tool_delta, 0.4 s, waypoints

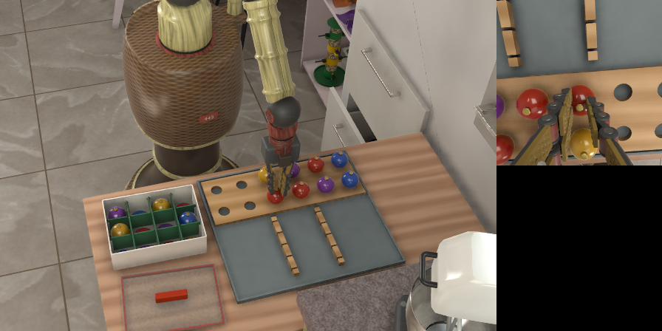R 119 1477 1308, 0 100 0, -97 0 -25, 19. Base. Camera 1557, 2 73 68, 100 -3 0

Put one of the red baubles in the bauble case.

R500500500500500500490 B500500500
